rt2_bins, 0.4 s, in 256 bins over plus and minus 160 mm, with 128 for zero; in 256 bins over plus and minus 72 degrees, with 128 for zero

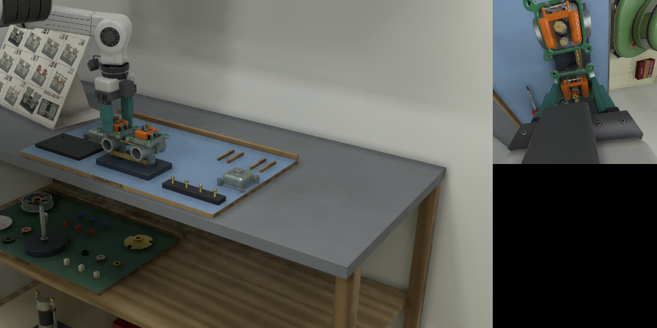R 624 33 116, 0 0 -100, -100 2 0, 59. Base. Camera -581 -1080 705, 78 48 -39, 53 -85 2

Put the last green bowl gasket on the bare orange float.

0 128 128 128 128 128 128 53 128 128 128
